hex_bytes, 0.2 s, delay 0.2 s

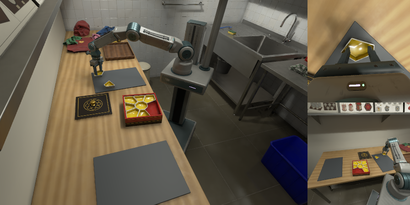R -415 765 1271, 1 100 1, 40 -1 91, 54. Base. Camera 802, 4 64 76, 100 -6 0

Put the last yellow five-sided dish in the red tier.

8037FE816800800800667800800800
